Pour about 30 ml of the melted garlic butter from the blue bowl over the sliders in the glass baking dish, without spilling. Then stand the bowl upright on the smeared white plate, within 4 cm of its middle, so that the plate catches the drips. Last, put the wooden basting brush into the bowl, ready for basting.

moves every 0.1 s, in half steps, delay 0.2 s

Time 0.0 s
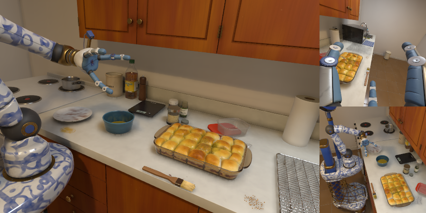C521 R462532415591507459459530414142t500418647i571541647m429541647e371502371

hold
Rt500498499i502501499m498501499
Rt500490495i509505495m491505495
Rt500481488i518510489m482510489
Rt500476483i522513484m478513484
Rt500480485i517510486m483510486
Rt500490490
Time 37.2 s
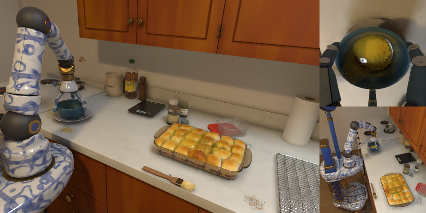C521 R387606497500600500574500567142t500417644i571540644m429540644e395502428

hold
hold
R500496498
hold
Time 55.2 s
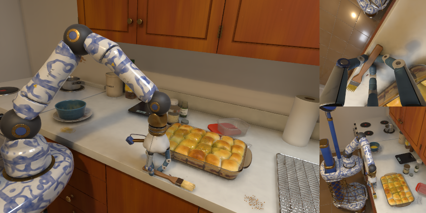C521 R502617395500600500546500589022t500478647i514509648m485509647e436512417

Ri495496499
Ri495496499
Rt500507497i494496496m506496497
Rt500512495i489493493m512493494
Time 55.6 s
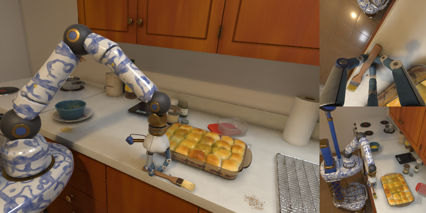C521 R501617395499600500546500589020t500477647i511507647m484509647e436512417

Rt500516493i485490489m517490491
Ri488489491m512492493
Ri492488493m506493496
Rt500514494
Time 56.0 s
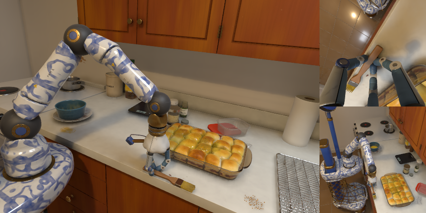C521 R501617394500600500546500589011t500479646i505507644m492507643e436512417

Ri493488494
hold
Ri494487494m504492497
hold
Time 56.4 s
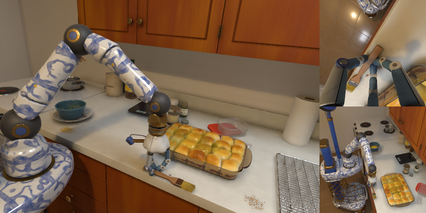C521 R502617395500600500546500589011t500479646i505507645m492506643e436512417

hold
Ri495486493m504492496
hold
hold
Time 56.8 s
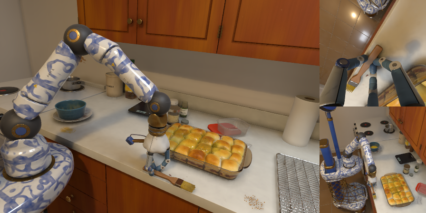C521 R502617395500600500546500589010t500478647i505506645m492506644e436512417

Rt500515493i496486494m503492497
hold
hold
hold
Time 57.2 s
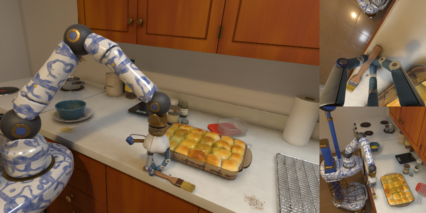C521 R502617395500600500546500589010t500478647i505506645m492506644e436512417

hold
R500496500i497486494m501492497
R500490502
R499478504
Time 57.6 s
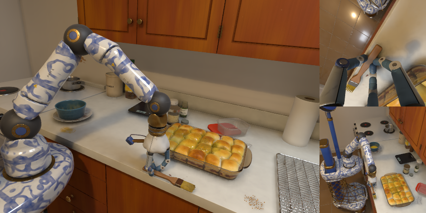C521 R502617395500600500546500589010t500478647i506506645m492505644e436512417

R496466510502500498500
R491450517506502499500
R484438524508504499500
R474430536510506500500t500517492i497487495m501492497
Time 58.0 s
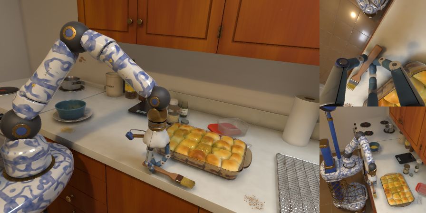C521 R500608397500600503547497588011t500478647i506505644m492505644e431509416

R463430551512508500500
R450438561514508500500m500491498
R442448568514508500500
R445464562512506500500
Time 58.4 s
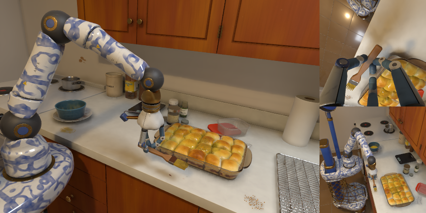C521 R491594408501599512552489585011t500478647i506505645m491505644e418501411

R453478551508504501500
R458484546506504501500
R458486546506504501500
R458486546508504501500
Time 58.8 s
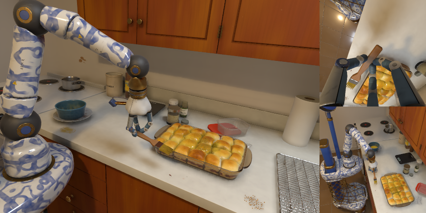C521 R482590418502599516555485582011t500478647i505505645m491505644e405497404

R458488546508504501500
R456488547506504501500
R456488545506504499500
R458488546508502499500
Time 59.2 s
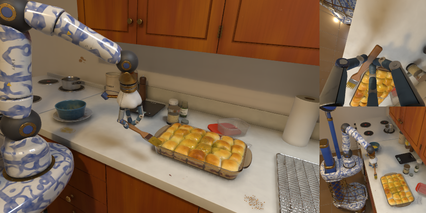C521 R472587429503598521557481580011t500478647i505505645m491505644e398496397

R456488545508502501500
R456488547506504501500
R456486547506504501500
R458486546506504501500
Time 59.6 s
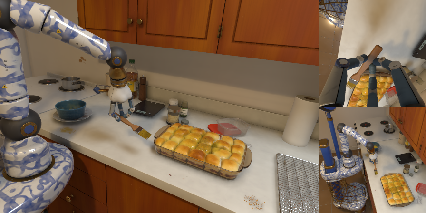C521 R462584439504597526559477577011t500478647i505505645m491505644e392496390

R458488546506502501500
R456488547508502499500
R456488547508504499500
R456488545506504501500
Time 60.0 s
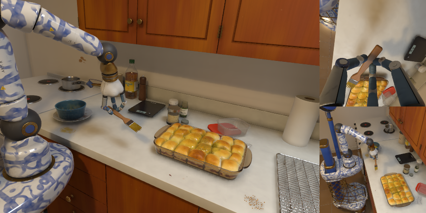C521 R454582448504596529561474575011t500478647i505505645m491505644e388496386

R456490545506504503500
R456490545505504505500
R454490545
R454492545503502505500
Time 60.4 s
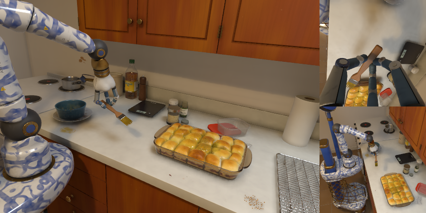C521 R444580457504595532564473572011t500478647i505505645m491505644e386497383

R454494543503504507500
R454494543503504507500
R454494545503504507500
R452494545501504508500i498488496
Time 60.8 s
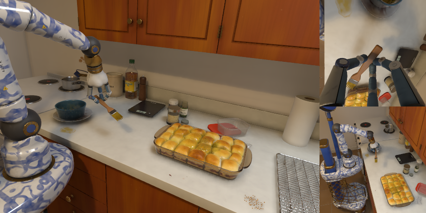C521 R434578467502594533567474570011t500478647i505505645m491505644e385496384

R452496543501504508500
R452496543501504508500
R452496543500504510500
R452496543500504510500
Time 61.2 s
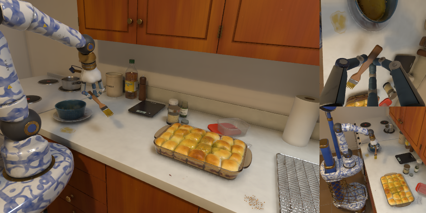C521 R424578476498594534570478568011t500478647i505505645m491505644e386496387

R452498543500504510500
R452496543500504510500
R452496543500504510500
R452496543500504510500
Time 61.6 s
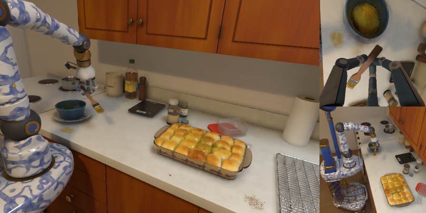C521 R413577485492594533574483565011t500478647i505505645m491505644e388496392

R452498543500504510500
R452498543500504510500
R452496543501504508500
R453496541501504508500
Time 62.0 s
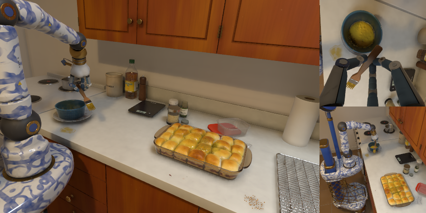C521 R401576495486594533577490563011t500478647i505505645m491505644e390495398

R455498541501504508500
R455498541501504508500
R452498543499504508500
R441500551498504510500
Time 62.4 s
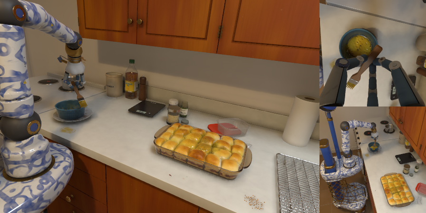C521 R391576503482593533580494560011t500478647i505505645m491505644e391496404

R431504560500504510500
R436504554
R450504543
R467504527502500502500
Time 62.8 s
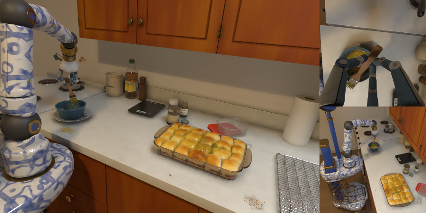C521 R379577513479592532581499558011t500478647i505505645m491505644e392497415

R481502517
R493500507
R498500502
hold
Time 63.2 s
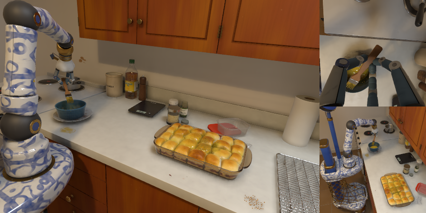C521 R374577518478592532581499558011t500478647i505505645m491505644e392498419

hold
hold
hold
hold
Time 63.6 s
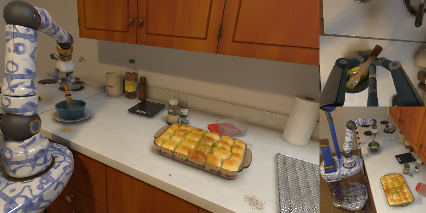C521 R374577518478592533581499558011t500478647i505505645m491505644e392498418

R502498498
hold
hold
hold
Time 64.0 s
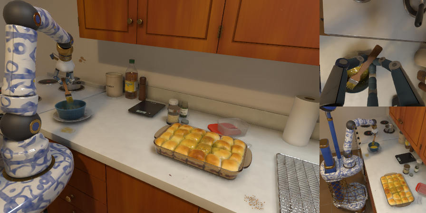C521 R374577517478592533581499558011t500478647i505505645m491505644e392498418

hold
hold
hold
hold
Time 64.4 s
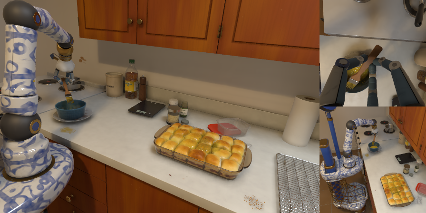C521 R374577517478592533581499558011t500478647i505505645m491505644e392498418

hold
hold
hold
hold
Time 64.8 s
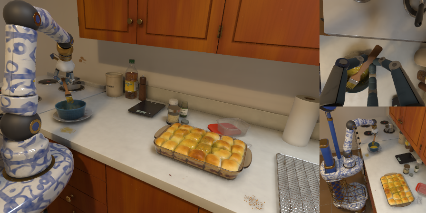C521 R374577517478592533581499558011t500478647i505505645m491505644e392498418

hold
hold
hold
hold
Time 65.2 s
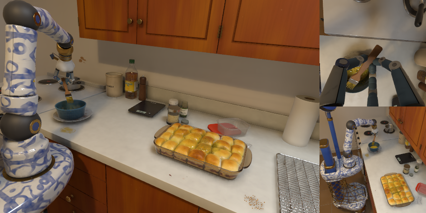C521 R374577517478592533581499558011t500478647i505505645m491505644e392498418

hold
hold
hold
hold
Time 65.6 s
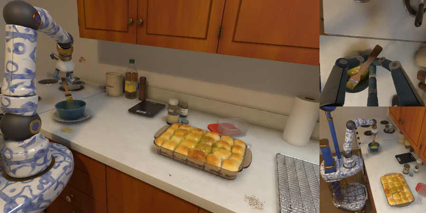C521 R374577517478592533581499558011t500478647i505505645m491505644e392498418

hold
hold
hold
hold
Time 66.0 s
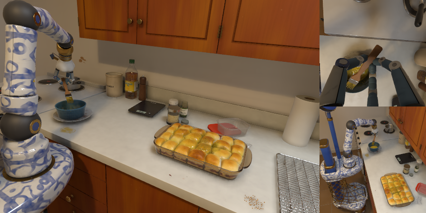C521 R374577517478592533581499558011t500478647i505505645m491505644e392498418

hold
hold
R500500500
R500508500
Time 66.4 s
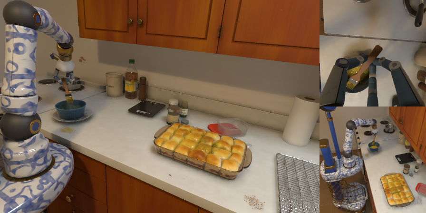C521 R374577517478592533581499558011t500478647i505505645m491505644e392498418

R502518498
R507534497
R509548497502500500500
R508556499
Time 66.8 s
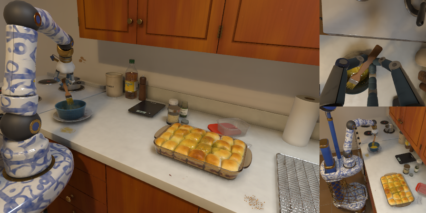C521 R375583517478592533581499558011t500478647i505505645m491505644e392498419

R506554499
R504544499
R502534498
R502522498500498500500
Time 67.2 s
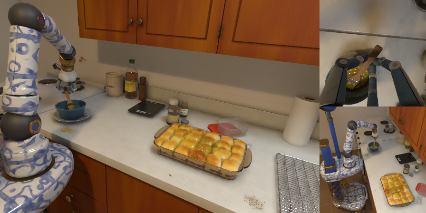C521 R376592517478592533581499558011t500478647i505505645m491505644e393500423

R500512500
R500504500
hold
hold
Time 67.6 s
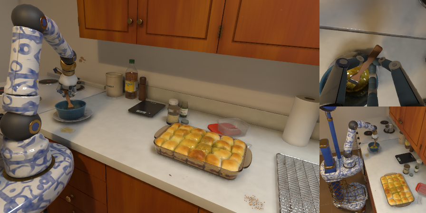C521 R376596517477592533581499559011t500478647i505505645m491505644e394500424

hold
R500500500
hold
Rt500515493i498490496m501493497
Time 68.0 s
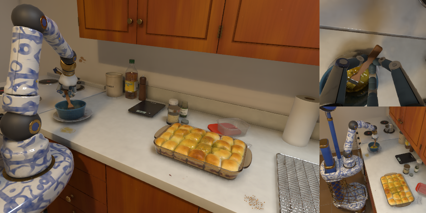C521 R376596517477592533581499559011t500478647i505505645m491505644e394500424

Rt500506498i499496499m500497499
Rt500499500i501500500m499500500
Rt500499500i501500500m499501500
Rt500499499i502501500m498501500
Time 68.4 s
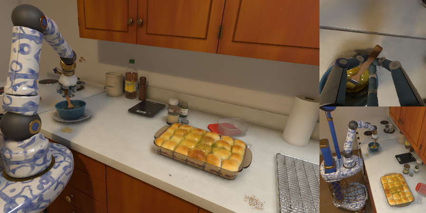C521 R376596517477592533581499559013t500476647i506506645m490505644e394500424

Rt500499499i503501500m497501500
Rt500496499i506502500m495502500
Rt500492500i516507501m489506502
Rt500494500m489506502
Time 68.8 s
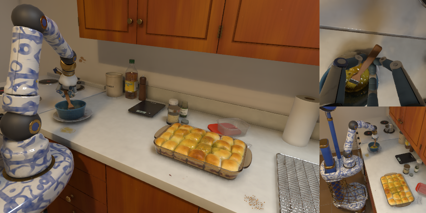C521 R376596517477592533581499559018t500474646i508507645m488507644e394500424

Rt500498500i512505501m491505502
Ri507503501m494504501
R502494498t500502500
R503488494t500500501i504502501m496503501
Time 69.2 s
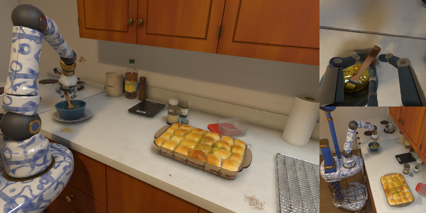C521 R376596517477592533581499559040t500469646i523513646m477513646e394500424

R506476491502500500500t500496500i506503500m494504500
R509466485t500499500i503501500m497501500
R510450477502500500500t500494500i506503500m494503500
R511434469506500499500t500499500i502501500m498501500
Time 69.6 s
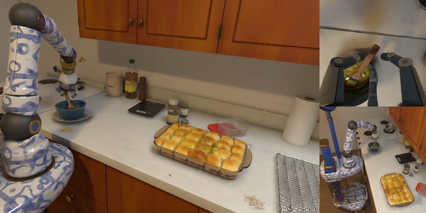C521 R377591515477591534581498559049t500467647i528516646m472516646e393499420

R510422461510500500500t500493500i506504500m494504500
R509418455510500500500t500490500i509506500m491506500
R509422457510500500500t500485500i514508500m486508500
R506432461511500498500t500485500i513508500m487508500
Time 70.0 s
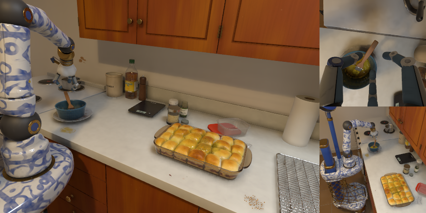C521 R380573506477588541581494558065t500459647i535520647m465520646e390496405

R505448472508500499500
R503466482506500501500
R503484492502500500500i502501500m498501500
hold
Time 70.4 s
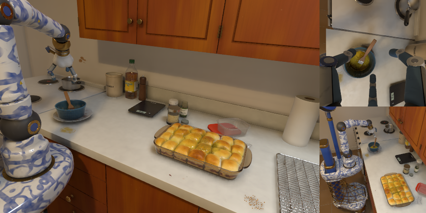C521 R381564501478586546581490558090t500447647i545527647m455527647e387496393

hold
hold
hold
hold
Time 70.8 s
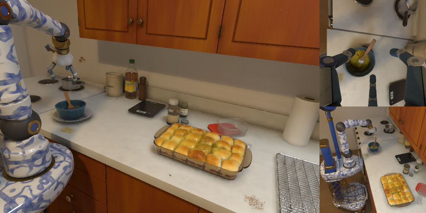C521 R381563501478586546581490558091t500446647i546527647m454527647e387496392

hold
hold
hold
hold
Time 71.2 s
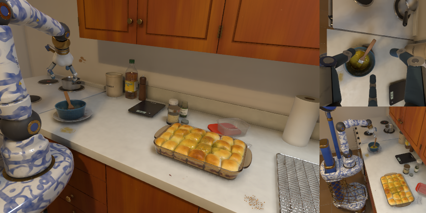C521 R381563501478586546581490558091t500446647i546527647m454527647e387496392

hold
hold
hold
hold
